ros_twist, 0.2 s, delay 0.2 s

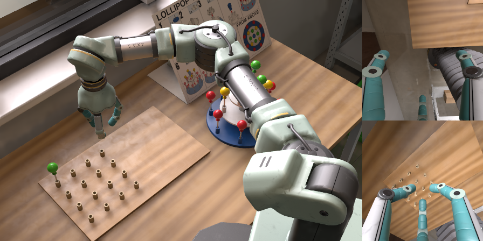R 543 -391 932, -1 0 -100, -99 14 1, 34, tips 0 -25 147, 22 13 146, -22 13 146. L 415 180 1103, 0 0 -100, 0 -100 0, 142, tips 0 82 147, 71 -41 147, -71 -41 147. Base. Camera 87 348 1887, 21 -64 -74, -95 -31 0

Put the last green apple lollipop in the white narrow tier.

right_twist: {linear: {x: 0.156, y: 0.170, z: -0.058}, angular: {x: 0.00, y: 0.00, z: 0.00}}
right_gripper: {position: 0.034}
right_thumb: {thumb_x: 0.000, thumb_y: 0.000, thumb_z: 0.000}
right_index: {index_x: 0.000, index_y: 0.000, index_z: 0.000}
right_middle: {middle_x: 0.000, middle_y: 0.000, middle_z: 0.000}
left_twist: {linear: {x: 0.000, y: 0.000, z: 0.000}, angular: {x: 0.00, y: 0.00, z: 0.00}}
left_gripper: {position: 0.142}
left_thumb: {thumb_x: 0.000, thumb_y: 0.000, thumb_z: 0.000}
left_index: {index_x: 0.000, index_y: 0.000, index_z: 0.000}
left_middle: {middle_x: 0.000, middle_y: 0.000, middle_z: 0.000}
cmd_vel: {linear: {x: 0.000, y: 0.000}, angular: {z: 0.00}}
